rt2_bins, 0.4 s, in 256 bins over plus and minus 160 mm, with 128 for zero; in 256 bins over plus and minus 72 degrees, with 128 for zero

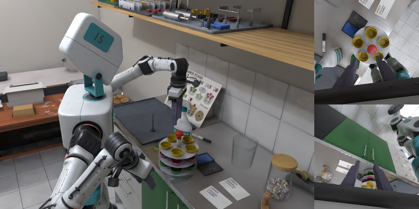R 263 -369 212, 34 37 -86, -73 68 1, 44. L 435 -14 263, 0 0 -100, -47 -88 0, 60. Base. Camera 197 -1117 878, 12 89 -43, 99 -12 2

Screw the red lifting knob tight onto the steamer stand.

0 128 128 128 128 128 128 168 110 180 140 128 128 128 135 128 128 128
